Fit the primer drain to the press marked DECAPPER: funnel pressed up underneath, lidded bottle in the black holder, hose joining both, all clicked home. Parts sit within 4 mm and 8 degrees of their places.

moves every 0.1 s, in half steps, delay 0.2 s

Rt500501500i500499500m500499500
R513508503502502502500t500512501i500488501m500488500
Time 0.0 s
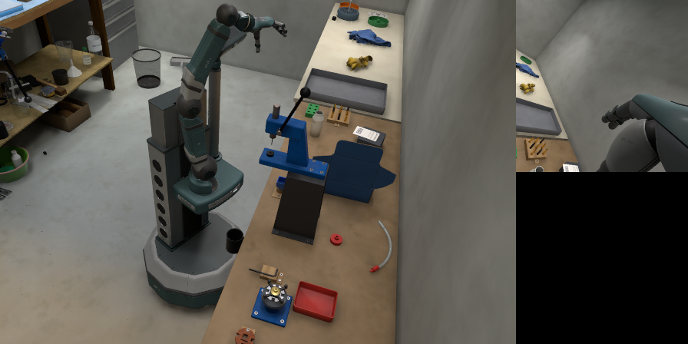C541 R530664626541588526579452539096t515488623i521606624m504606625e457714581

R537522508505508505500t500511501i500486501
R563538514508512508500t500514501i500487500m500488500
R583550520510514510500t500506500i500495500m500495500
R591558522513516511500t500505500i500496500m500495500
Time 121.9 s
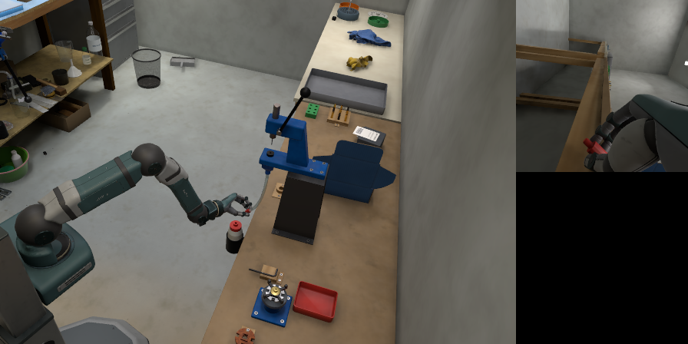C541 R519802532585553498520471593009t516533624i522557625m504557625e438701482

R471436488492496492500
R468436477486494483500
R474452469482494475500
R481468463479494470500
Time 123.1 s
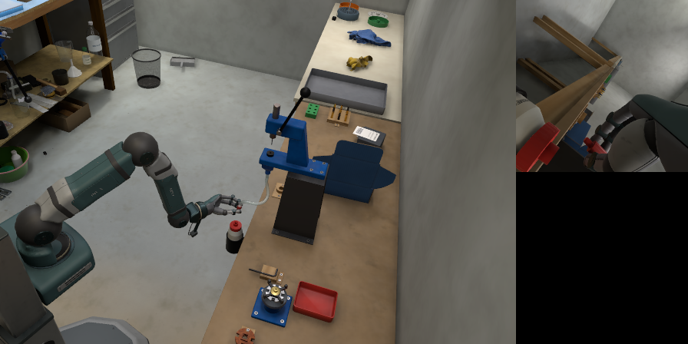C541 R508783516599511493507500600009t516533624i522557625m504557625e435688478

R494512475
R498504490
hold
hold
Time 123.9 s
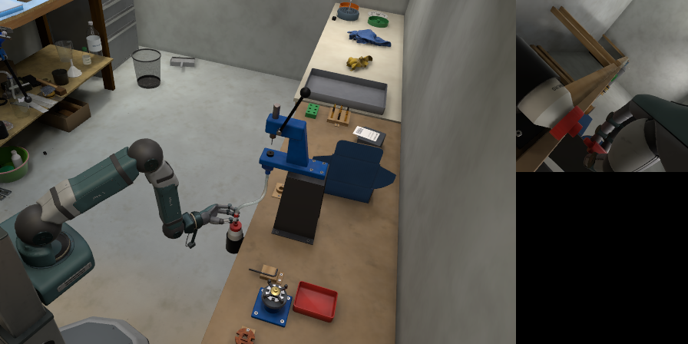C541 R507786508599500490510506599009t516533624i522557625m504557625e438692477

R500512500
hold
hold
hold
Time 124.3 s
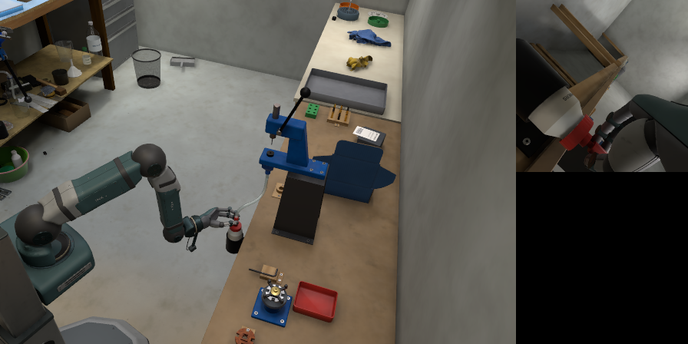C541 R507790508599498490511505599009t515533624i522557625m504557626e440697478

R498504500
R498512500504500499500t504531486i498482492m500488494
R500520500508500500500t504533485i498480491
R500526500508500500500m501487494
R498528498508500500500
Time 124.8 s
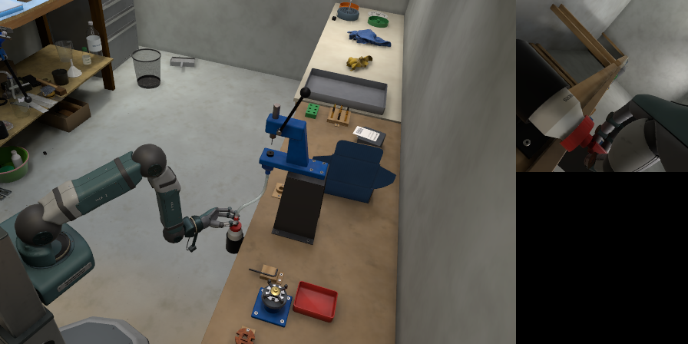C541 R507790508599498490510504599009t515533624i523557625m504557626e440698478

R495526497
hold
hold
hold
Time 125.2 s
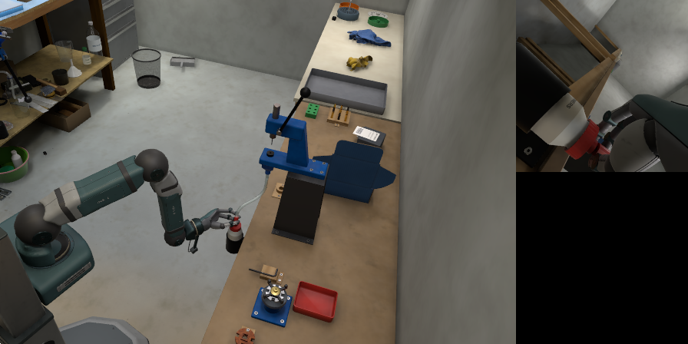C541 R508792508599497489511497599005t510535623i527553624m505557626e441703478

hold
hold
hold
hold
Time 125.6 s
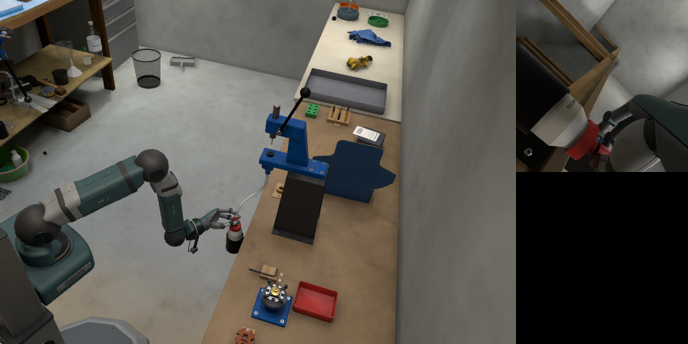C541 R508792508599497489511496599005t509536623i527553624m505557626e441703478

hold
R491516496t508524490i493486493m500489495
R491508496495500505500t503510497i497496498m500496498
R491500496495500505500t501499500i501500500m500501500
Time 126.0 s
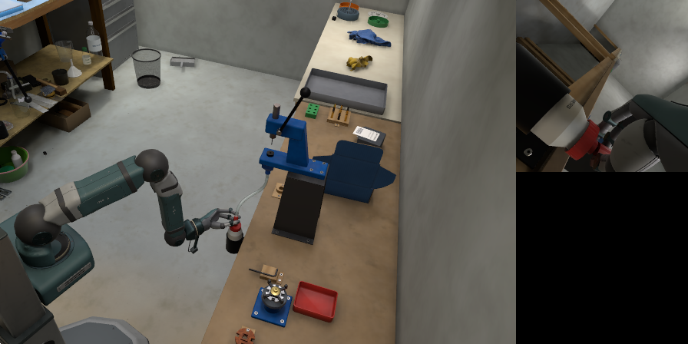C541 R508792508599497489511496599004t509536623i527553624m505557626e441703478

R491494496495500503500t501496501i504501500m500504500
R491492498t501494500i503502499m500505499
R494490499t503488501i500510499m500512499
Rt505492501i497511499m500511499
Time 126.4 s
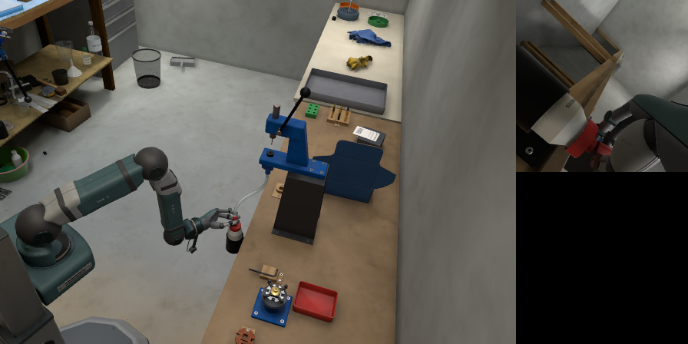C541 R507791508599499489511499599009t508535623i527557625m505559626e441700478

Rt505495501i495509500m499506499
R500500500i497503501m499500500
Ri497500501
Rt501500501i498499501
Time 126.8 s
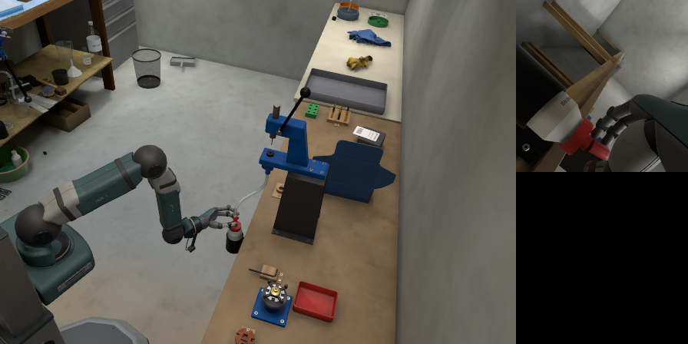C541 R506790508599500490510500599029t513526624i525568624m505571625e440699478

Rm500499500
R500500500498500500500i499500500
R498500502493500497500t501500500
R498500502487500495500
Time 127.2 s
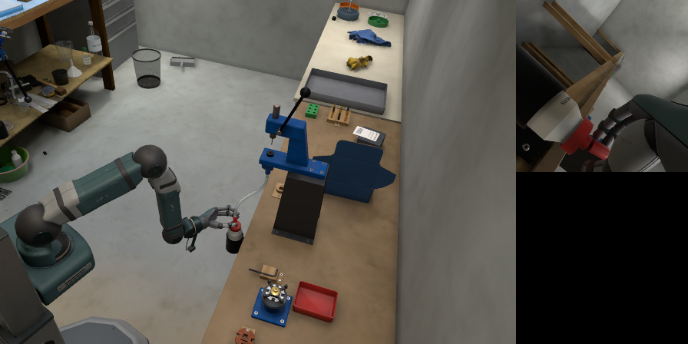C541 R506790508599500490510500599029t514525625i522568626m504569625e440699478

R498502502482498492500
R497502503482498492500
R497502503482498492500
R498500502486498493500
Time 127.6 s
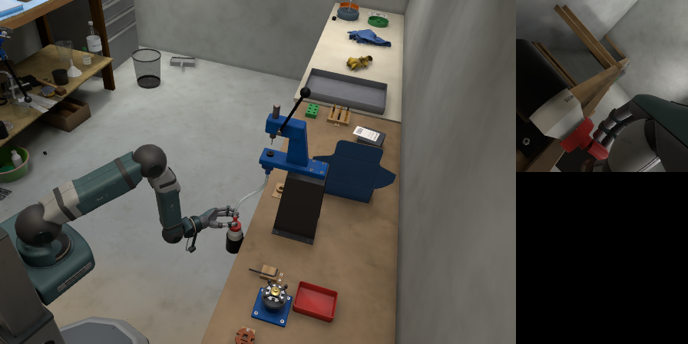C541 R506790508599494491510509599029t515525625i521568625m504568625e440698478

R498500500491500496500
R500500500
R500500500500500500500
hold
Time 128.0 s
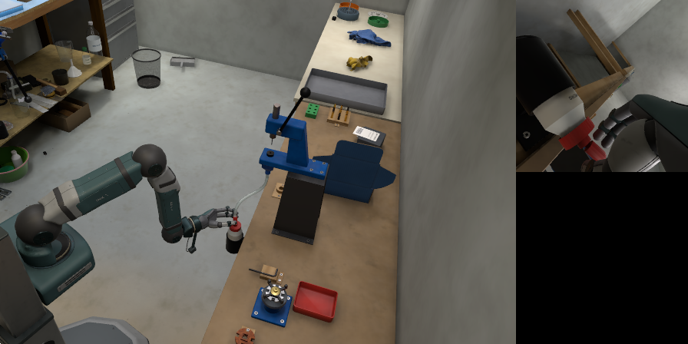C541 R505790509599490492510518598029t515525625i521568625m504568625e440698479

Rt500506500i500495500m500495500
hold
Ri500495500m500495500
Rt500505500i500495500m500495500
Rt500505500i500495500m500495500
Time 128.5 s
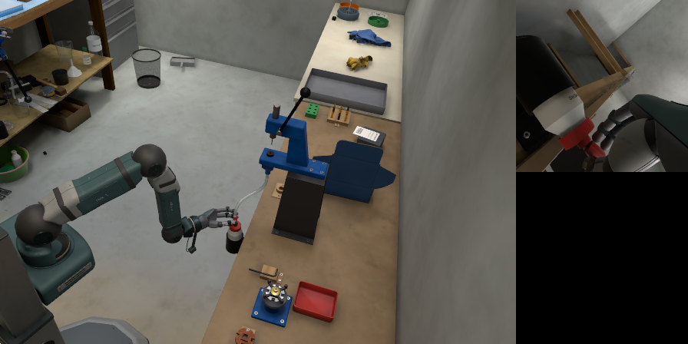C541 R505790509599490492510517598020t515530625i521564625m504564625e440698479

Rt500505500i500495500m500495500
Rt500501500i500498500m500499500
Rt501510497i499495498m500498499
Rt502519493i499489496m500495497
Rt502525490i499485494m500492496
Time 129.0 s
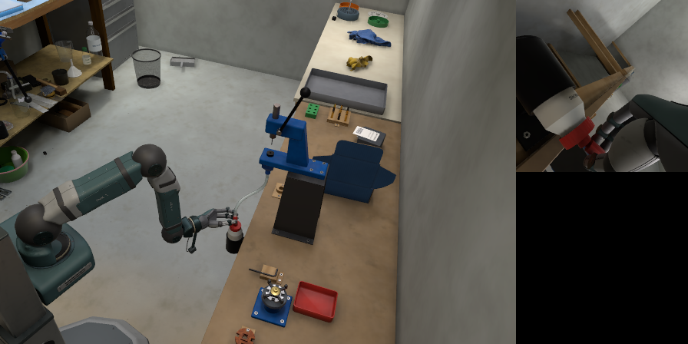C541 R505790509599490492510517598013t515532625i521560626m504560626e440698479

Rt502523491
Rt502523491i499484494m501491497
Rm501492497
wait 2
R500500500505500503500
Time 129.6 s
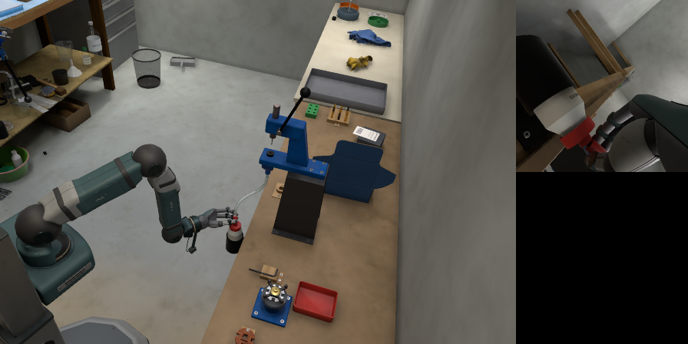C541 R505790509599490492510517598010t515535624i521559625m504560625e440698479

R500500498510500506500
R502500498513502505500
R502500498513502505500
R502500498514500507500
R500498498514500507500
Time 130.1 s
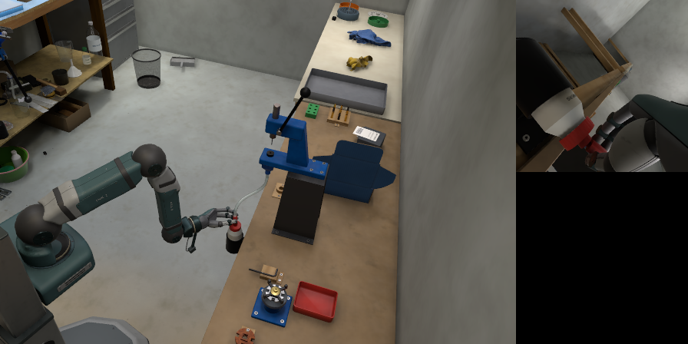C541 R505790509599493491510512599010t515535624i521559625m504560625e440698479

R502498498512500506500
R502500498509500504500
R500500500507500503500
R500500500
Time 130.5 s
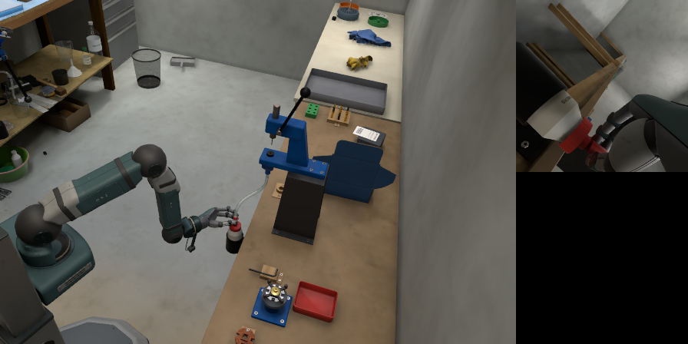C541 R506790508599498490510503599010t514535624i521559625m504560625e440698478

hold
hold
R500508500504500501500t505532486i499479491m501488495
R500514500506500501500t505534484i498478490m501487494
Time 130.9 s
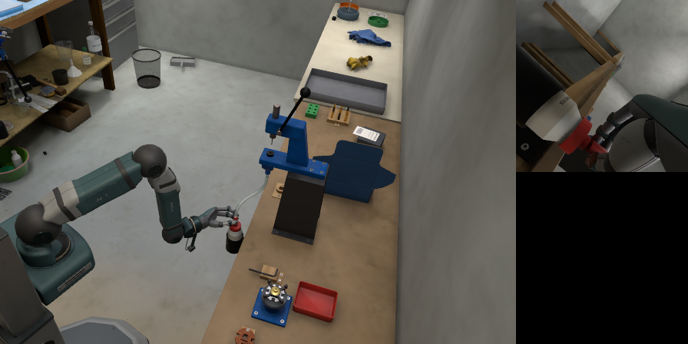C541 R506790508599500490510500599010t514535624i521559625m504560625e440698478

R500522498506500501500
R497526497506500501500t507535483i491483492m500486494
hold
hold
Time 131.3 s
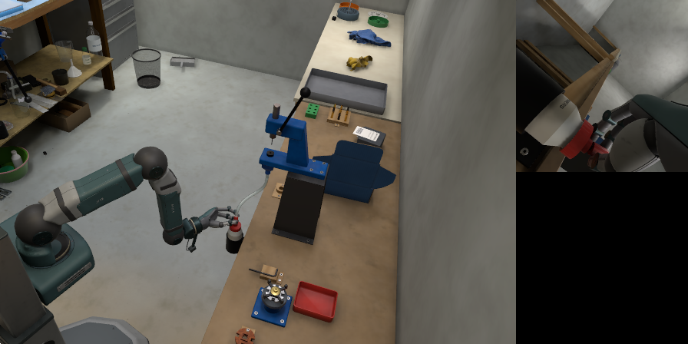C541 R506791508599499490510495599008t509535624i529555624m505561626e441700478

R495518497
hold
R497516497t509527489i491485493m501488495
R497510497495500503500t503509498i497496499m500496499
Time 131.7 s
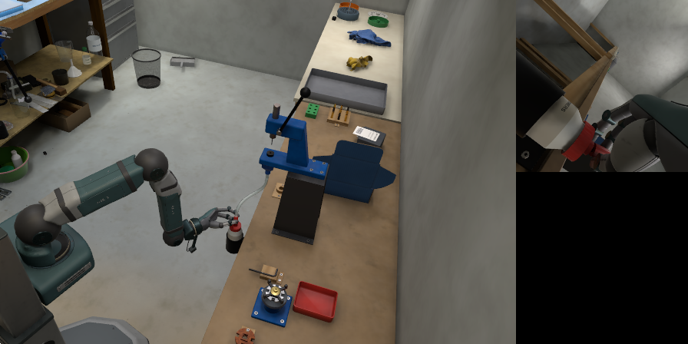C541 R506791508599499490510493599008t507535624i529554624m504561626e441702479

R497502497493500504500t501499500i502501500m500501500
R497496497493500504500t501496500i503502499m500503499
R499492496492500502500t501495500i503503499m500505499
R499490496t505488500i499512500m500511499
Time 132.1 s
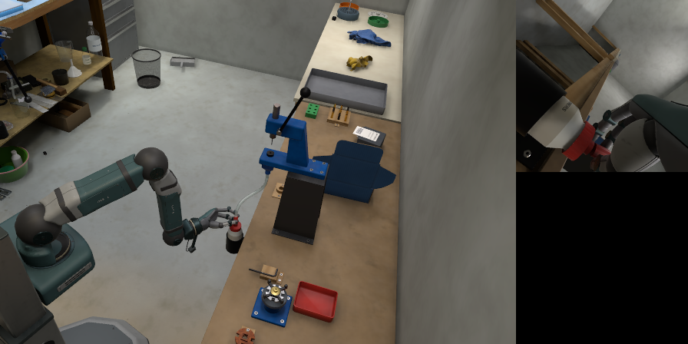C541 R506791508599500490510496599011t507534624i529557625m503563627e441701478

R498490498496500501500t506491500i493514500m500508499
R484486502497498507500t506495501i491510501m501502500
R472482504499496513500i495502501
R470476505501498522500i497498500
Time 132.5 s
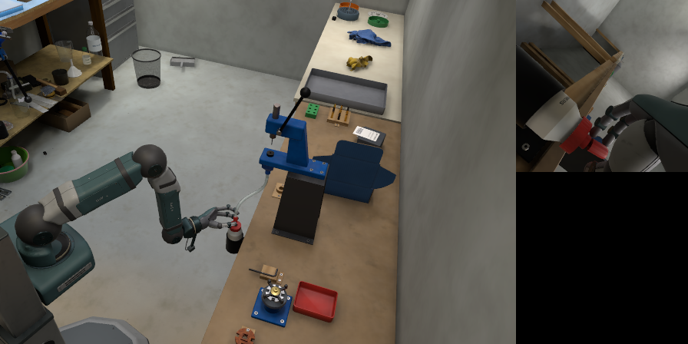C541 R505790508599501490510499599032t512524624i527570625m504572625e440698478

R479474507503500532500
R485474506504502536500i498499500
R485476506504502536500t501500500
R489480505503502530500
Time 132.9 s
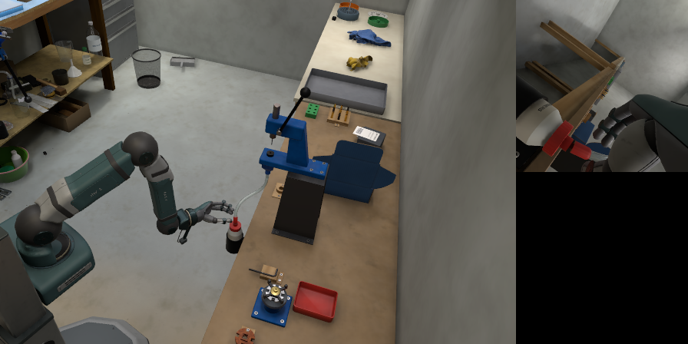C541 R500785509598519491509500600031t514524625i522569625m504570626e435686477

R493484504501502522500
R497492503
hold
hold
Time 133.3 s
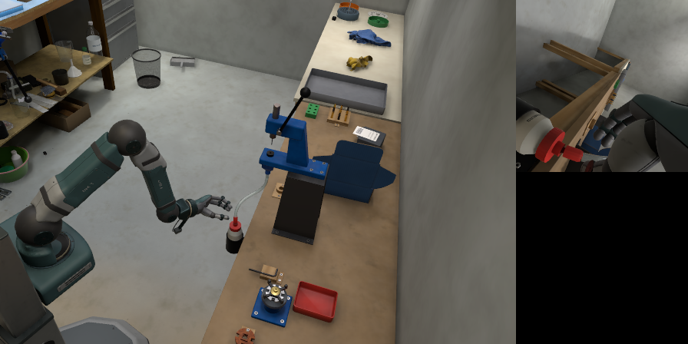C541 R498782510592537490511500599031t515524625i521569626m504570626e428674473

R500500500
hold
Rt500496500i500505501m500496497
Rt500486502i498517502m500483486
Rt500473500i496528500m501477470
Rt500470498i495529497m501481461
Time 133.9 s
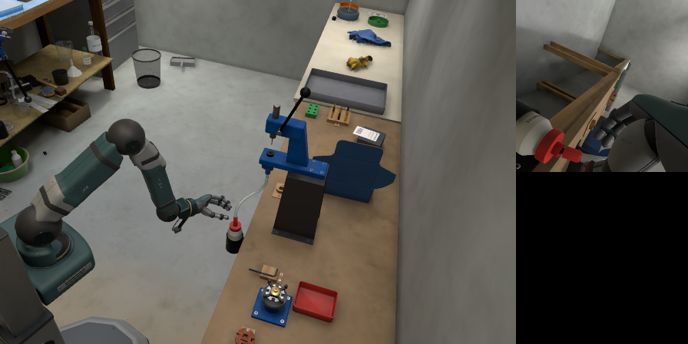C541 R497782510592537490510500599033t515522625i521572626m504567624e428674473

Rt500477497i496519496m502491466
Rm501497484
Ri499503499m500498493
Rm500500496
